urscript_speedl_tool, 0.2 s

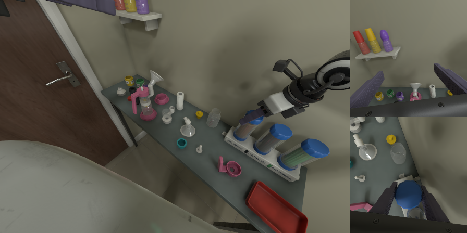R 293 351 297, -12 94 32, 93 0 36, 58. L -191 23 343, 43 29 85, 88 6 -47, 128. Base. Camera 507, 0 75 66, 100 0 0

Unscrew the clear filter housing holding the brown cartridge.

speedl(in_tool([0.001, -0.007, -0.001, 0.32, 0.00, -0.89]), a=5) # right
rq_move(114) # right
speedl(in_tool([0.000, 0.000, 0.000, 0.00, 0.00, 0.00]), a=5) # left
rq_move(0) # left
set_base([0.000, 0.000, 0.00])
